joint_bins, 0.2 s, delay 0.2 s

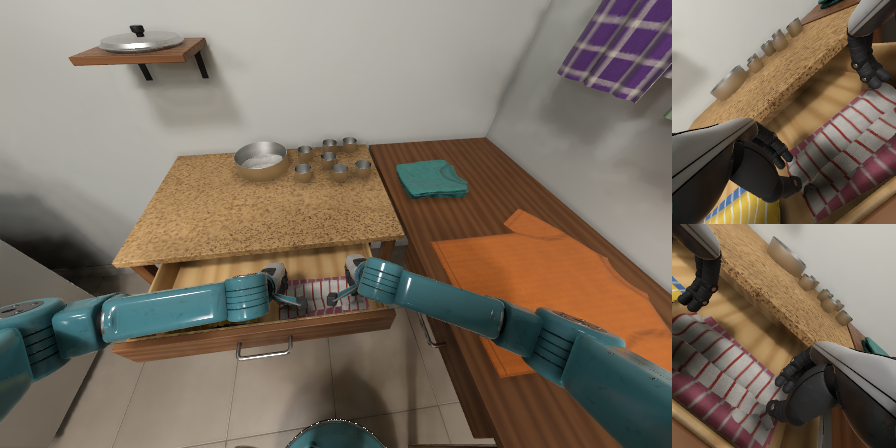R joints 49 24 -72 105 13 -78 67, 476 -43 743, -2 4 -100, 99 12 -2, 22, tips 16 28 124, 21 65 126, 4 65 125. L joints 56 40 -84 117 14 -81 89, 453 137 743, -1 -5 -100, -99 -13 2, 22, tips 15 -28 124, 21 -66 125, 4 -66 125. Torso joints 253. Base. Head 0 47. Camera 170 0 1307, 68 0 -73, 0 -100 0

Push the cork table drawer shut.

131 129 132 137 129 122 127 59 128 128 128 128 128 128 128 128 128 132 129 132 136 129 119 126 58 128 127 128 128 128 128 128 129 128 128 128 128 128 128 128
